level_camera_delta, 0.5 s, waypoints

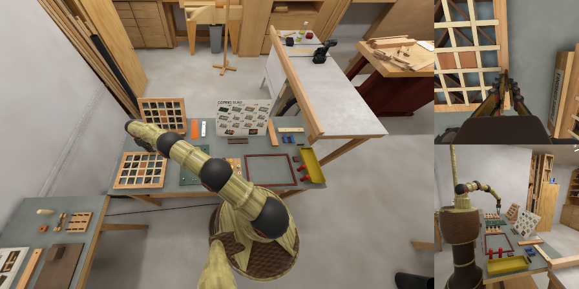R -488 964 506, 0 100 0, -3 0 100, 7. Base. Camera 1890, 1 87 50, 100 -1 0

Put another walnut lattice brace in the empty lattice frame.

R501514498500499500493 B500500500
